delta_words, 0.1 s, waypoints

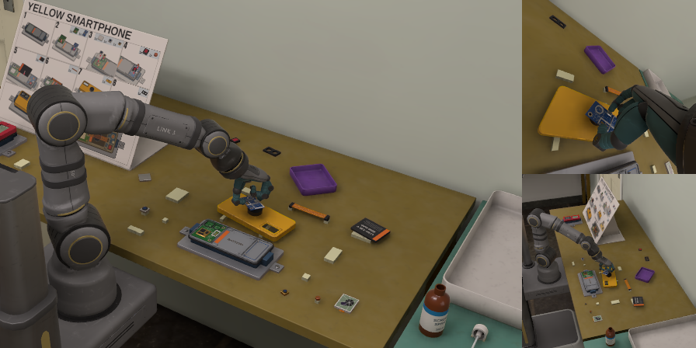R 33 939 1374, 0 100 1, 91 0 41, 17, tips 14 18 91, 14 58 92, 5 37 54. Base. Camera 991, 3 53 85, 100 -6 0

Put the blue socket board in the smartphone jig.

R right 7 near 33 cw 14 close 15t500504499i501495498m500500501 B500500500
